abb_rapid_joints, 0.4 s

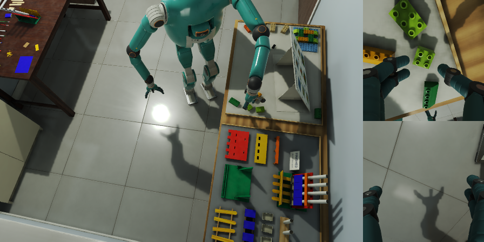R joints 8 44 -59 59 -150 17 132, 73 -418 340, 0 -1 -100, 1 100 -1, 126, tips 0 -75 146, 12 74 147, -12 74 147. L joints 102 31 -77 45 -90 83 -21, 651 114 832, 0 0 -100, 55 -83 0, 43, tips 0 31 145, 12 -29 147, -12 -29 147. Torso joints 426. Base. Camera 1282 -361 2304, -41 4 -91, 31 95 -10
T_ROB_R: MoveAbsJ [8.4,43.8,-59.2,58.7,-149.8,17.4,131.5], vmax, fine, tool0;
T_ROB_R: g_MoveTo 126.1;
T_ROB_R: Set_thumb [0.0,-74.9,145.6];
T_ROB_R: Set_index [11.5,73.7,146.7];
T_ROB_R: Set_middle [-11.5,73.7,146.7];
T_ROB_L: MoveAbsJ [102.3,31.3,-77.3,45.2,-89.9,82.7,-20.8], vmax, fine, tool0;
T_ROB_L: g_MoveTo 42.9;
T_ROB_L: Set_thumb [0.0,30.8,145.3];
T_ROB_L: Set_index [11.5,-29.3,146.7];
T_ROB_L: Set_middle [-11.5,-29.1,146.8];
Set_torso [425.9];
Set_base [0.0,0.0,0.0];

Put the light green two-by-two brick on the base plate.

T_ROB_R: Set_index [11.5,73.6,146.8];
T_ROB_R: Set_middle [-11.5,73.6,146.8];
T_ROB_L: MoveAbsJ [100.6,29.9,-77.7,43.0,-90.5,80.7,-22.1], vmax, fine, tool0;
T_ROB_L: g_MoveTo 43.4;
T_ROB_L: Set_thumb [0.0,31.1,145.7];
T_ROB_L: Set_index [11.5,-29.2,146.8];
T_ROB_L: Set_middle [-11.5,-29.6,146.6];
